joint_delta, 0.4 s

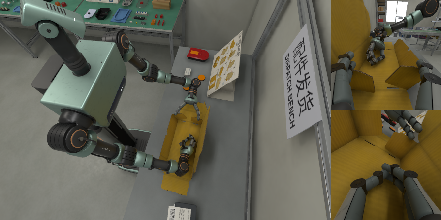R joints 14 -5 54 69 -76 -52, 475 26 20, 8 94 -34, 85 12 52, 0, tips 0 -1 142, 12 0 146, -12 4 147. L joints 12 15 58 95 -99 -21, 436 138 96, -6 -99 -12, -100 6 -1, 126, tips 0 75 145, 12 -74 147, -12 -73 147. Torso joints 800. Base. Camera 485 -343 1076, -18 44 -88, 97 22 -9

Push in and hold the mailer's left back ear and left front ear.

R505500475494508495500t500515491i500485492m500481491 L518491474490501483478t500485500i500516500m500515500 T499 B500500500
